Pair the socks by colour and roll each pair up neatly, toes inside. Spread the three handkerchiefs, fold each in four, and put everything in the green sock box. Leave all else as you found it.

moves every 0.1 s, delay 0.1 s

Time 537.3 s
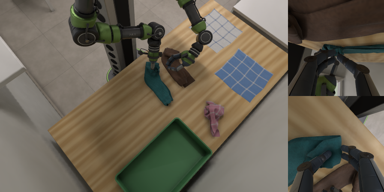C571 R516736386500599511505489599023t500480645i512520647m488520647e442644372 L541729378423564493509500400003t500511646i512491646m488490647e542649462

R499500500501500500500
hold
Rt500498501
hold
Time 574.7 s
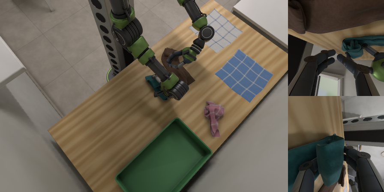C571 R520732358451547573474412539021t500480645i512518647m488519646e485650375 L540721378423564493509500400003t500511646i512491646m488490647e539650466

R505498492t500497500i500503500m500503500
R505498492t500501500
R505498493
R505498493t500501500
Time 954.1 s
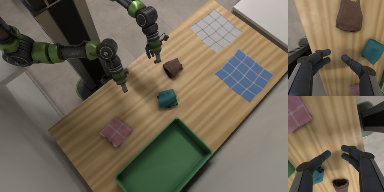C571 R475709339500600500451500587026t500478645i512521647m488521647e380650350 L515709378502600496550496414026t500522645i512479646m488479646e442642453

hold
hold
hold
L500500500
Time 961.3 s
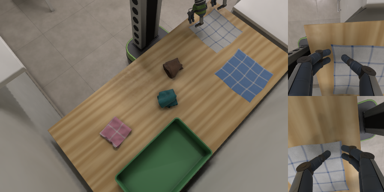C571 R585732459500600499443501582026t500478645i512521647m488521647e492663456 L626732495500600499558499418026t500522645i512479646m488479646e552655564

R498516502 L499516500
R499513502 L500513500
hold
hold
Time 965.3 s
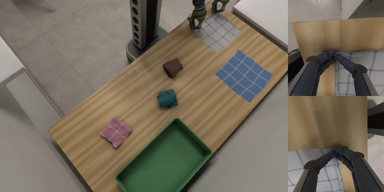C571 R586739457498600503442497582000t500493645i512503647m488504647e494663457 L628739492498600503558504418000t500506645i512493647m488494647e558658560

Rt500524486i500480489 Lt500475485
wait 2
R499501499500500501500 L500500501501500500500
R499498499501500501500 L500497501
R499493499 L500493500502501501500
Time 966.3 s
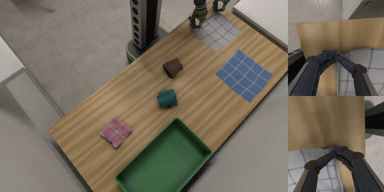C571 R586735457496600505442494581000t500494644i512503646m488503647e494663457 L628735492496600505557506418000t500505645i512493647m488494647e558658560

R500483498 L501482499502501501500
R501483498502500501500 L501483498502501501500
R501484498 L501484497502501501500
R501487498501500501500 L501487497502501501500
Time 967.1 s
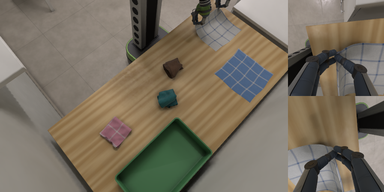C571 R587726456494599509443489581000t500494644i512503646m488503647e495663458 L629726491495599509555511417000t500505645i512493647m488494647e560659559

hold
R501496498501500501500 L501495498501501501500
R503491496501499501500 L503490496502502501500
R507485492502499502500 L507485492502503502500
R509482489503499503500 L509482489503504503500
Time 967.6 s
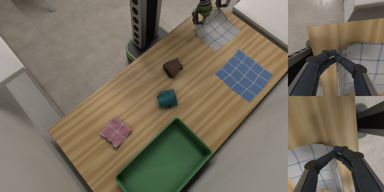C571 R588725455493599510443488581000t500494644i512503646m488503647e496663458 L630724490494599510554512416000t500505645i512493647m488494647e562660558

R513480486504499503500 L512481486504504503500
R515481483505499503500 L514481483505504503500
R517483481505499503500 L516483481505503503500
R518485479504499503500 L518485479505502503500
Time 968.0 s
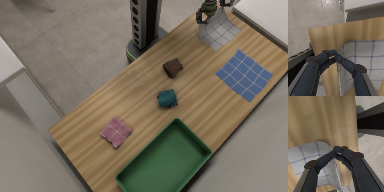C571 R591719451490599514442483580000t500494644i512502646m488503647e501664459 L633719486492599515550517415000t500505645i512493647m488494647e567662553

R519488478504500504500 L519488478505502503500
R520491477504500504500 L520490477505501503500
R520495477505500504500 L520495477505501503500
R520498477505500503500 L520498476505501503500
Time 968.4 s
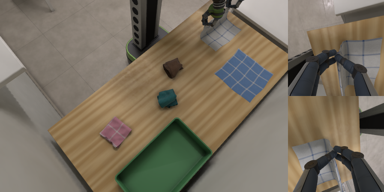C571 R599715443485597520443475578000t500494644i512502646m488503647e514664457 L640714478488597521547525415000t500505645i512493647m488494647e580664541

R520502477505500503500 L520502476506501503500
R520504476505500504500 L520504476506500503500
R519506477505500504500 L520506477506500503500
R519508478505500504500 L519508478505500503500
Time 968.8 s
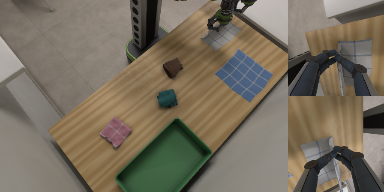C571 R605715436481595525444469577000t500494644i512502646m488503647e522662455 L647715471485595528545531416000t500505645i512493647m488494647e588663533

R518511479504500503500 L518511479505500503500
R517515480504500503500 L517514481505500503500
R516518481504500503500 L516518482505500502500
R514521483505500503500 L515521483505500502500
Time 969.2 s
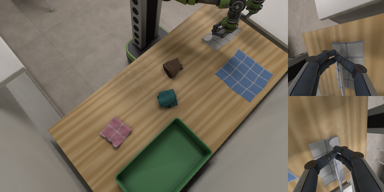C571 R612719428477592531445462574000t500494644i512502646m488503647e532660450 L653719463481592534544539419000t500505645i512493647m488494647e597661522

R513523484504500503500 L513523484505500502500
R512524486504500503500 L512523485504500503500
R510524487504500503500 L510523488504501502500
R509523490504500503500 L509523490504501502500
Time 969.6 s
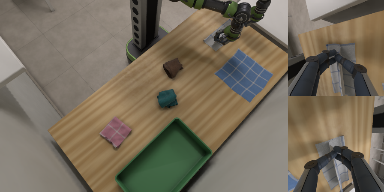C571 R616727422473589536447455572000t500494644i512502646m488503647e542656445 L658726457478589540542545422000t500505645i512493647m488494647e605657513

R507519492503501502500 L507520493503500501500
R505515495502500501500 L505515495502500501500
R502509497m500480489 L502509497
R500504499500500500500
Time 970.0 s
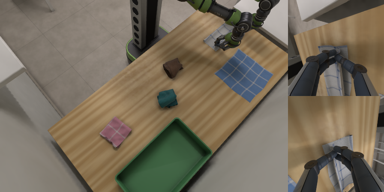C571 R620734419470587540449450570000t500494644i512502646m488503647e551650440 L661734454476587544541550424000t500505645i512493647m488494647e612652505

L499500500500500500500
hold
hold
hold
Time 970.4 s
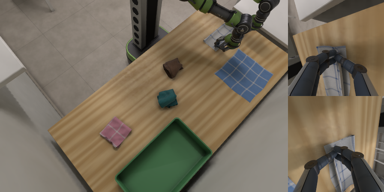C571 R620735419470587540449450570000t500494644i512502646m488503647e551650440 L661735454476587544541550424000t500505645i512493647m488494647e612652505

hold
hold
R498498501 L499498501
hold
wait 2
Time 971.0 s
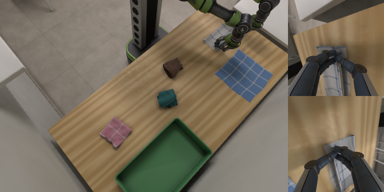C571 R620735419470587540449450570000t500494644i512502646m488503647e551650440 L661735454476587544541550424000t500505645i512493647m488494647e612652505

hold
R497496502 L497495502499500499500
R495491504499500498500 L495491505498499498500
R492485508497500497500 L492486508496499497500
R489481511495500496500 L489482512495498497500
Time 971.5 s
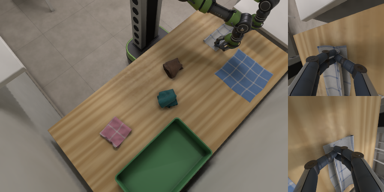C571 R619734419470587540449450570000t500494644i512502646m488503647e549651441 L661733454477587543541549423000t500505645i512493647m488494647e611653507

R486478514494500496500 L487478514494499496500
R485477516494500495500 L485477516493499496500
R484477517494500495500 L484477517493500496500
R483478518494500495500 L483478518493500496500
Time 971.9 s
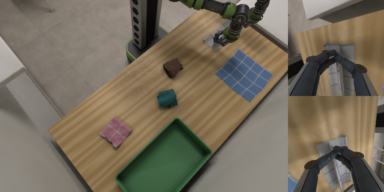C571 R615727423475591534446458573000t500494644i512502646m488503647e539657447 L657727458480591536544542421000t500505645i512493647m488494647e602659516

R482480518494500495500 L483480519493500496500
R481483519493500495500 L482483520493500496500
R480487520493500495500 L481487521493500496500
R479490522493500495500 L479490522492500495500
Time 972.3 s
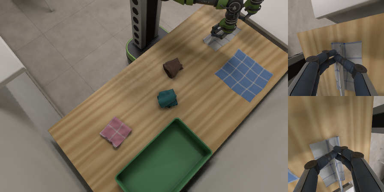C571 R609720430482595525444469577000t500494644i512502646m488503647e525662454 L651720465485595527546531417000t500505645i512493647m488494647e591663530

R478492523493500495500 L478492523492500495500
R478494523493500495500 L478494524492500495500
R479497522493500495500 L479497523493500496500
R481500521494500496500 L481500521494500497500
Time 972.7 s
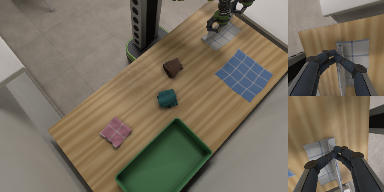C571 R603717437487597518442478579000t500494644i512502646m488503647e515663457 L645717472490598519548521415000t500505645i512493647m488494647e582664539

R484502517496500497500 L485503517496500498500
R488504513498500498500 L489504513497500498500
R493503507499500499500 L493503508
hold
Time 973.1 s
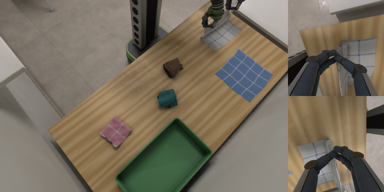C571 R598718443491599512442485580000t500495644i512502646m488503647e507664459 L639718478493599513548515414000t500505645i512493647m488494647e574663547

hold
hold
hold
hold
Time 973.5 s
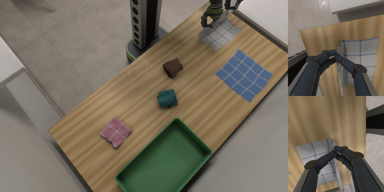C571 R597718444491599512441485580000t500495644i512502646m488503647e506664459 L639718479494599512548514414000t500505645i512493647m488494647e572663548

hold
hold
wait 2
R501499498 L502498497501500501500
R504497495501500501500 L505497494502500501500
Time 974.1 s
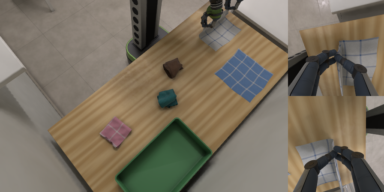C571 R597718444491599512441485580000t500495644i512502646m488503647e506664459 L639718479494599512548514414000t500505645i512493647m488494647e573663548

R508496490503500502500 L509496489503500502500
R512497487504500503500 L512496486504499503500
R514499484505500504500 L515498483505499504500
R516501483505500504500 L516500482506500504500
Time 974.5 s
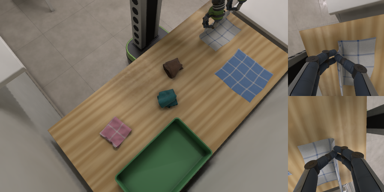C571 R600717440489598515442481579000t500494644i512502646m488503647e512664458 L642717475491598516548519414000t500505645i512493647m488494647e579664542

R516504482506500504500 L517504482507500504500
R516507482506500504500 L516507482507500504500
R515510483506500504500 L515510483507500504500
R514512484505500504500 L514512484506500503500
